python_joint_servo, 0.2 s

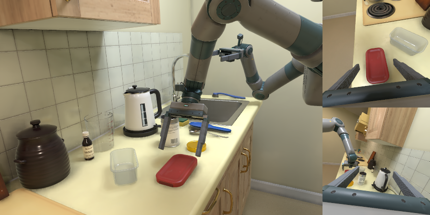R joints 43 30 -20 136 -113 59 2, 546 -24 1260, 45 89 -7, 89 -44 11, 128. L joints -50 135 18 121 77 -74 -24, 492 516 989, 0 59 -81, 100 -1 0, 128. Torso joints 752. Camera 164 1175 1339, 49 -83 -26, -87 -49 -6
right.servo_j([0.743, 0.517, -0.357, 2.378, -1.978, 1.038, 0.042])
right.gripper.move(0.128)
left.servo_j([-0.866, 2.361, 0.315, 2.113, 1.343, -1.290, -0.418])
left.gripper.move(0.128)
torso.move(0.752)

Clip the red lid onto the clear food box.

left.servo_j([-0.895, 2.348, 0.302, 2.097, 1.313, -1.272, -0.412])
left.gripper.move(0.126)
